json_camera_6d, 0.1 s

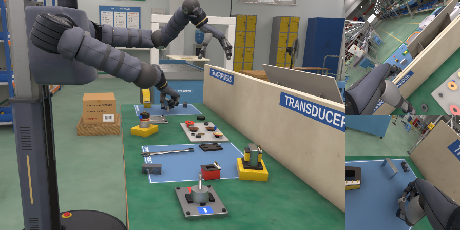R -20 -24 1538, -2 97 24, 76 -14 63, 3, tips 18 33 107, 18 58 108, 6 44 74, -10 40 66, -21 39 59. L 174 -241 1284, -2 97 24, -100 -3 1, 96, tips 15 12 123, 21 -106 124, 4 -106 125, -13 -107 122, -28 -104 102. Base. Camera 358, 2 -97 -24
{"right": {"position": [-0.020, -0.024, 1.538], "rotation": [-0.649, -0.197, 0.735, 0.760, -0.141, 0.634], "gripper": 0.003, "thumb": [0.018, 0.033, 0.107], "index": [0.018, 0.058, 0.108], "middle": [0.006, 0.044, 0.074], "ring": [-0.010, 0.040, 0.066], "little": [-0.021, 0.039, 0.059]}, "left": {"position": [0.174, -0.241, 1.284], "rotation": [-0.016, 0.242, -0.970, -1.000, -0.027, 0.010], "gripper": 0.096, "thumb": [0.015, 0.012, 0.123], "index": [0.021, -0.106, 0.124], "middle": [0.004, -0.106, 0.125], "ring": [-0.013, -0.107, 0.122], "little": [-0.028, -0.104, 0.102]}, "base": [0.000, 0.000, 0.000]}

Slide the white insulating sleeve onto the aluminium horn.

{"right": {"position": [-0.020, -0.023, 1.538], "rotation": [-0.649, -0.197, 0.735, 0.760, -0.141, 0.634], "gripper": 0.000, "thumb": [0.018, 0.036, 0.104], "index": [0.019, 0.055, 0.106], "middle": [0.006, 0.044, 0.072], "ring": [-0.010, 0.040, 0.064], "little": [-0.021, 0.039, 0.057]}, "left": {"position": [0.174, -0.241, 1.284], "rotation": [-0.017, 0.242, -0.970, -1.000, -0.027, 0.011], "gripper": 0.096, "thumb": [0.015, 0.012, 0.123], "index": [0.021, -0.106, 0.124], "middle": [0.004, -0.106, 0.125], "ring": [-0.013, -0.107, 0.122], "little": [-0.028, -0.104, 0.102]}, "base": [0.000, 0.000, 0.000]}
